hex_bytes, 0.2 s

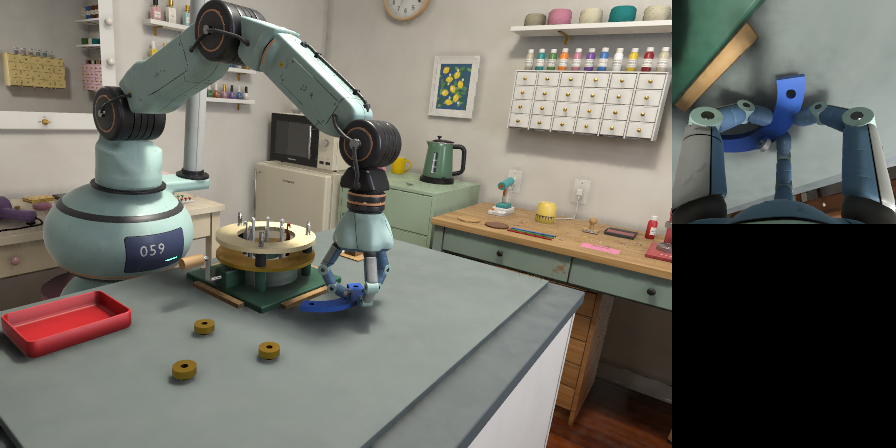R 58 306 701, 1 100 -4, 96 -2 -28, 25, tips 0 -22 132, 17 9 132, -18 10 132. Base. Camera 334, 2 25 97, 100 -7 0

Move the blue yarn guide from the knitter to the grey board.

8037FB883800800800EE0800800800800800800800800800800800800
